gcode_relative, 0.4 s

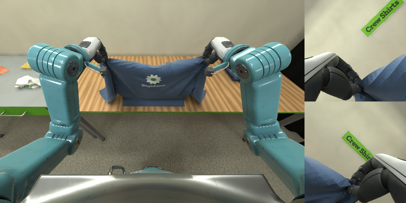R 524 -228 411, 58 0 -82, 82 -1 58, 0, tips 15 42 122, 20 57 125, 3 56 124. L 528 203 409, 57 0 -82, -82 0 -57, 0, tips 12 -44 122, 20 -55 125, 4 -56 125. Base. Head 0 52. Camera 118 0 639, 62 0 -79, 0 -100 0

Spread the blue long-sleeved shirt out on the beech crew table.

T1 G91 G1 X-10.0 Y0.8 Z48.0 A0.0 B-6.8 C0.0 S0.3
T2 G91 G1 X-10.0 Y0.1 Z48.5 A0.0 B-6.8 C-0.3 S0.0
